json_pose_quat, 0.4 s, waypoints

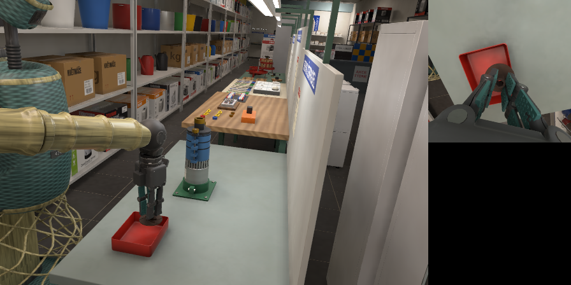R 620 -92 842, 1 0 -100, 93 -38 1, 19. Base. Camera 1057 -874 1359, -30 90 -32, 94 33 7
{"arm": {"position": [0.620, -0.092, 0.842], "rotation": [0.002, 0.830, 0.558, 0.007], "gripper": 0.019}, "base": [0.000, 0.000, 0.000]}

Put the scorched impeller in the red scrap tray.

{"arm": {"position": [0.595, -0.103, 0.834], "rotation": [0.000, 0.830, 0.558, 0.003], "gripper": 0.008}}
